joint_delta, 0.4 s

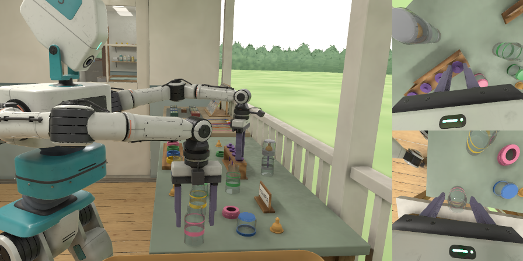R joints 97 11 -102 68 -80 83 -63, 539 -43 67, 0 0 -100, 87 49 0, 80. L joints 106 59 -111 61 101 -87 0, 522 513 99, 0 0 -100, 0 -100 0, 34. Torso joints 326. Base. Camera 825 -775 493, -36 91 -21, 93 37 2

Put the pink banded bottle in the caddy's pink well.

R501500501500500501500450 L499500500499500501500466 B500500500
